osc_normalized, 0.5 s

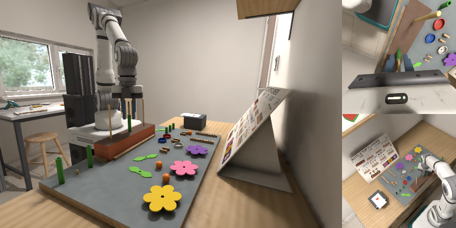R 352 -175 139, 0 0 -100, 88 48 0, 24. Camera 748 -665 281, -39 90 -21, 91 40 2

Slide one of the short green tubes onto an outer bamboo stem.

[-0.064, 0.188, 0.337, 0.039, 0.040, 0.065, 0.56]
